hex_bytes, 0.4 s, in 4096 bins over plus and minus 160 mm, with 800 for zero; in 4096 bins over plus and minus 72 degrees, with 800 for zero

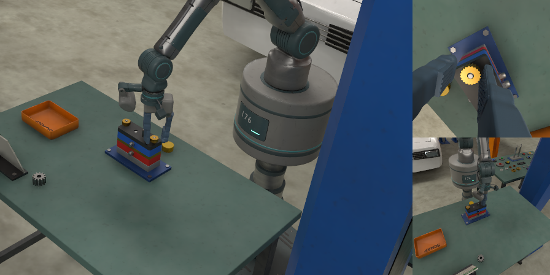R -42 1048 1509, 1 100 0, -99 1 -12, 34. Base. Camera 1170, 7 56 83, 99 -12 0

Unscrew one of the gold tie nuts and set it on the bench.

7857D3809801808C8E9F9800800800
